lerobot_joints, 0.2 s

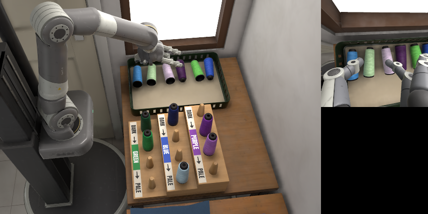R joints -31 6 -2 123 17 41 5, 456 303 110, 14 37 -92, 99 -13 9, 61, tips 0 -43 176, 30 121 160, 0 41 178, -30 125 157. Torso joints 580. Base. Camera 360 -745 1243, 7 57 -82, 99 -11 1
{"j1.pos": -31.0, "j2.pos": 6.4, "j3.pos": -1.9, "j4.pos": 123.5, "j5.pos": 16.8, "j6.pos": 40.6, "j7.pos": 4.7, "grip.pos": 40, "thumb_x.pos": 0.0, "thumb_y.pos": -43.3, "thumb_z.pos": 175.5, "index_x.pos": 30.3, "index_y.pos": 121.2, "index_z.pos": 160.1, "middle_x.pos": 0.0, "middle_y.pos": 41.4, "middle_z.pos": 178.2, "ring_x.pos": -30.3, "ring_y.pos": 124.6, "ring_z.pos": 156.8, "t1.pos": 580.2, "forward.pos": 0.0, "left.pos": 0.0, "turn_left.pos": 0.0}

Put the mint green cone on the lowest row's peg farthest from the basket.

{"j1.pos": -35.0, "j2.pos": 8.0, "j3.pos": -1.4, "j4.pos": 125.2, "j5.pos": 10.3, "j6.pos": 35.0, "j7.pos": 15.7, "grip.pos": 34, "thumb_x.pos": 0.0, "thumb_y.pos": -38.6, "thumb_z.pos": 175.5, "index_x.pos": 30.3, "index_y.pos": 125.5, "index_z.pos": 156.1, "middle_x.pos": 0.0, "middle_y.pos": 36.7, "middle_z.pos": 178.2, "ring_x.pos": -30.3, "ring_y.pos": 123.8, "ring_z.pos": 157.6, "t1.pos": 580.1, "forward.pos": 0.1, "left.pos": 0.0, "turn_left.pos": 0.0}
